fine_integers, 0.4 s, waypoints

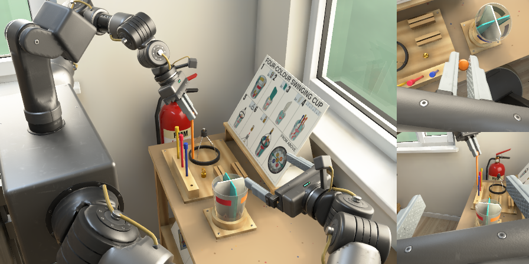R 473 -137 367, -14 99 -7, 98 15 14, 110. L 473 274 306, 39 -33 -86, -64 -77 0, 12. Base. Camera 0 -780 947, 36 77 -52, 90 -43 -2
47344,-13687,36721,-10728,-14240,-11712,11000,47277,27401,30584,26929,-9824,7445,1248,0,0,0

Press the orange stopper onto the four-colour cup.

47389,-13749,36712,-10730,-14233,-11717,11000,50294,19402,33118,27918,-7807,7634,6,-8,1,0
